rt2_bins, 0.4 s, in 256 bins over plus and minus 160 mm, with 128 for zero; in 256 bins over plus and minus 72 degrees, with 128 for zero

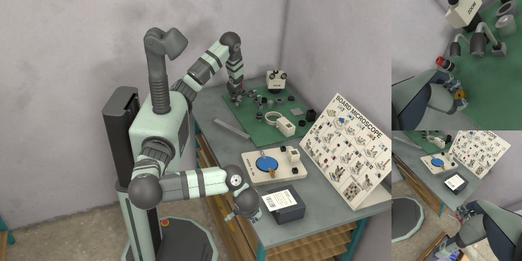R 378 -306 254, -48 5 -88, 71 60 -35, 81, tips 13 -10 103, 18 89 104, 3 90 105, -11 90 102. L 267 598 37, 0 0 -100, 0 -100 0, 17, tips 13 -24 104, 20 -53 105, 5 -55 106, -9 -34 49. Base. Camera 432 -1028 1209, -19 75 -64, 98 21 -4

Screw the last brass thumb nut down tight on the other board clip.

0 128 128 128 128 128 128 0 128 128 128 128 128 128 128 128 128 128 128 128 128 128 130 128 128 128 250 128 128 128 128 128 128 128 128 128 128 128 128 128 128 128
